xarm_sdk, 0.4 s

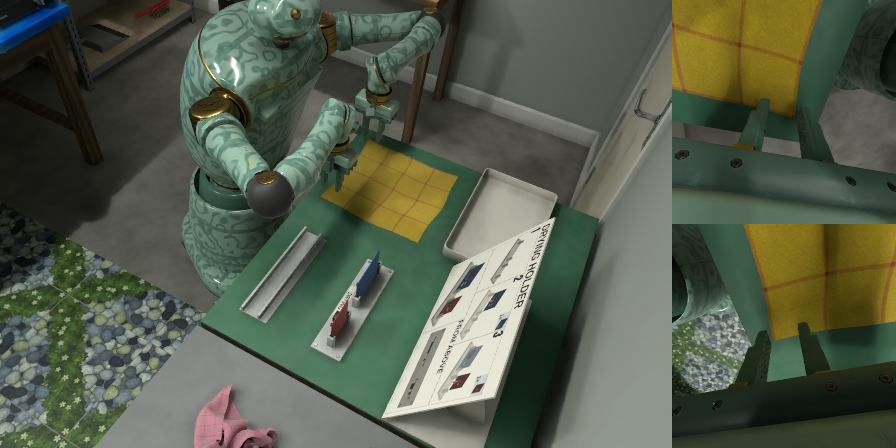R 402 -114 44, 0 0 -100, 100 -1 0, 32. L 401 118 46, -1 -1 -100, -100 -1 1, 32. Base. Camera 862 -1025 1042, -29 60 -75, 87 49 6
right.set_servo_cartesian([401.5, -113.9, 44.5, -179.9, 0.1, 89.7])
right.set_gripper_position(244)
left.set_servo_cartesian([400.7, 118.4, 46.2, 179.7, -0.3, -89.7])
left.set_gripper_position(246)
base.move(0.0, 0.0, 0.0)

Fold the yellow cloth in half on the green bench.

right.set_servo_cartesian([393.6, -112.8, 14.9, -179.9, 0.0, 89.7])
left.set_servo_cartesian([393.3, 120.6, 16.2, 179.6, -0.3, -89.7])
base.move(0.0, 0.1, 0.0)
